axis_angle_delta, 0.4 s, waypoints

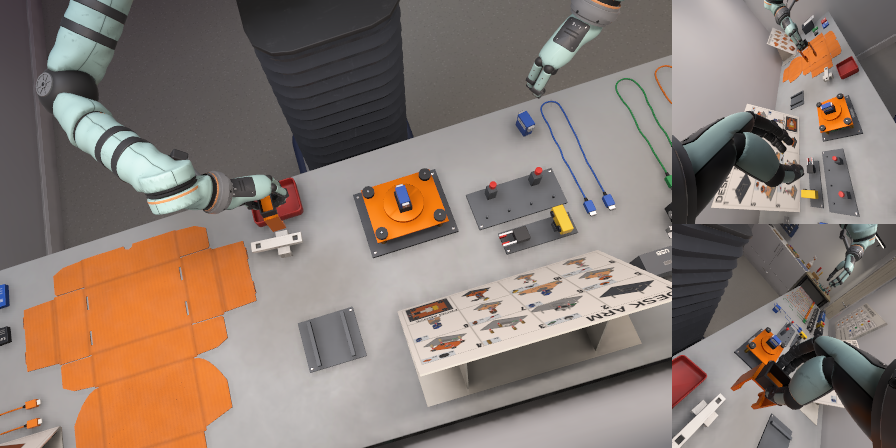R 447 -197 269, -1 0 -100, 0 100 0, 21, tips 13 22 104, 20 55 105, 6 55 106. L 425 295 348, 0 0 -100, -55 84 0, 28, tips 13 -19 104, 20 -60 106, 5 -59 105. Base. Camera 854 -46 1124, -36 -5 -93, 26 95 -15

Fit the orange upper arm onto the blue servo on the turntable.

right position: 0.0 2.3 -0.3; rotation: 0.06 -0.98 0.17 0.1; gripper: 0.6; thumb: 0.2 1.9 -0.6; index: -0.1 -0.9 -0.3; middle: -0.1 -1.1 -0.4
left position: -0.2 -0.1 -2.8; rotation: 0.27 -0.96 -0.07 0.1; gripper: 2.8; thumb: 0.0 0.1 0.0; index: 0.0 0.0 0.0; middle: 0.0 0.0 0.0
base: 0.0 0.0 0.0
